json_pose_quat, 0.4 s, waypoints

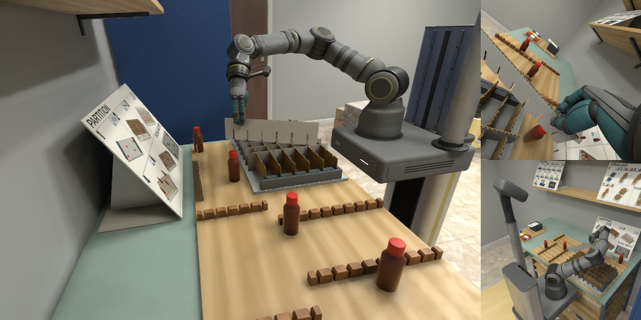R 541 68 180, 2 12 -99, 37 92 12, 0, tips 13 33 104, 18 44 104, 4 43 103. Base. Camera 662 751 402, -15 -89 -44, -98 19 -5
{"arm": {"position": [0.541, 0.068, 0.180], "rotation": [0.004, -0.191, -0.980, -0.061], "gripper": 0.000, "thumb": [0.013, 0.033, 0.104], "index": [0.018, 0.044, 0.104], "middle": [0.004, 0.043, 0.103]}, "base": [0.000, 0.000, 0.000]}

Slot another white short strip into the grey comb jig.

{"arm": {"position": [0.486, 0.097, 0.180], "rotation": [0.011, 0.008, -0.995, -0.096], "thumb": [0.014, 0.046, 0.099], "index": [0.017, 0.038, 0.101], "middle": [0.004, 0.038, 0.100]}}
